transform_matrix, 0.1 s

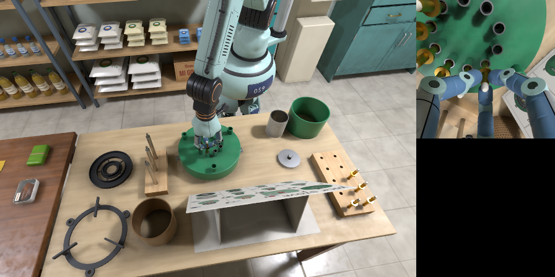R 263 -387 144, 0 1 -100, 96 -27 -1, 9, tips 0 -13 146, 10 6 147, -11 6 146. Base. Camera 654 -610 766, -52 30 -80, 52 86 -1
matrix: 0.267 0.964 -0.002 0.263 0.964 -0.267 0.015 -0.387 0.014 -0.006 -1.000 0.144; gripper: 0.009; thumb: 0.000 -0.013 0.146; index: 0.010 0.006 0.147; middle: -0.011 0.006 0.146
base: 0.000 0.000 0.000

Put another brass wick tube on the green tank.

matrix: 0.267 0.964 -0.002 0.263 0.964 -0.267 0.015 -0.387 0.014 -0.006 -1.000 0.166; gripper: 0.027; thumb: 0.000 -0.022 0.146; index: 0.019 0.011 0.147; middle: -0.019 0.011 0.147
